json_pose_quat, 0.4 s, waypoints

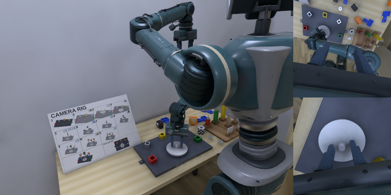R 298 96 54, 1 -1 -100, 71 71 0, 36. L 415 -41 484, 0 0 -100, 0 -100 0, 56. Base. Camera -294 572 662, 81 -43 -40, -49 -87 -6
{"right": {"position": [0.298, 0.096, 0.054], "rotation": [0.004, 0.381, 0.924, -0.002], "gripper": 0.036}, "left": {"position": [0.415, -0.041, 0.484], "rotation": [0.000, 1.000, 0.000, 0.000], "gripper": 0.056}, "base": [0.000, 0.000, 0.000]}

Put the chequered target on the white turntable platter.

{"right": {"position": [0.305, 0.062, 0.097], "rotation": [0.003, 0.386, 0.922, -0.001]}, "left": {"position": [0.414, -0.040, 0.484]}}
